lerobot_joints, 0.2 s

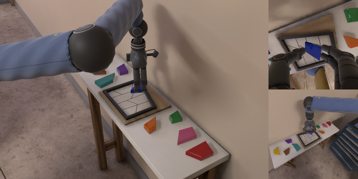R joints 15 108 -17 107 -84 16 -103, 489 -754 94, -1 1 -100, -89 -45 1, 48, tips 0 -35 176, 15 35 178, -15 35 178. Torso joints 601. Base. Camera -515 -1110 820, 76 29 -58, 33 -94 -3
{"j1.pos": 15.3, "j2.pos": 107.5, "j3.pos": -17.2, "j4.pos": 107.5, "j5.pos": -84.2, "j6.pos": 15.9, "j7.pos": -103.3, "grip.pos": 31, "thumb_x.pos": 0.0, "thumb_y.pos": -35.5, "thumb_z.pos": 175.9, "index_x.pos": 15.2, "index_y.pos": 34.7, "index_z.pos": 177.8, "middle_x.pos": -15.2, "middle_y.pos": 34.6, "middle_z.pos": 177.8, "t1.pos": 601.2, "forward.pos": 0.0, "left.pos": 0.0, "turn_left.pos": 0.0}

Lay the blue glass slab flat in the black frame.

{"j1.pos": 8.7, "j2.pos": 106.9, "j3.pos": -10.2, "j4.pos": 106.8, "j5.pos": -84.0, "j6.pos": 15.6, "j7.pos": -106.7, "grip.pos": 22, "thumb_x.pos": 0.0, "thumb_y.pos": -12.4, "thumb_z.pos": 168.9, "index_x.pos": 15.2, "index_y.pos": 15.7, "index_z.pos": 172.8, "middle_x.pos": -15.2, "middle_y.pos": 15.6, "middle_z.pos": 172.8, "t1.pos": 601.4, "forward.pos": 0.0, "left.pos": 0.1, "turn_left.pos": 0.0}
